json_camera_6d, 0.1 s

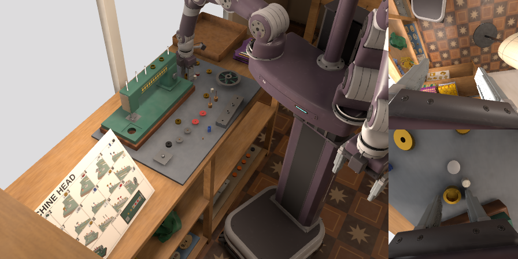R -36 -258 1873, 1 68 74, 63 57 -53, 48. L 395 125 969, 1 68 73, 61 58 -54, 94. Base. Camera 1230, -1 -68 -73
{"right": {"position": [-0.036, -0.258, 1.873], "rotation": [0.774, -0.472, 0.423, 0.634, 0.567, -0.526], "gripper": 0.048}, "left": {"position": [0.395, 0.125, 0.969], "rotation": [0.795, -0.450, 0.408, 0.607, 0.579, -0.544], "gripper": 0.094}, "base": [0.000, 0.000, 0.000]}

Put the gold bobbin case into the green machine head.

{"right": {"position": [-0.037, -0.258, 1.873], "rotation": [0.773, -0.472, 0.423, 0.634, 0.567, -0.526], "gripper": 0.008}, "left": {"position": [0.394, 0.125, 0.969], "rotation": [0.795, -0.450, 0.408, 0.607, 0.580, -0.544], "gripper": 0.094}, "base": [0.000, 0.000, 0.000]}
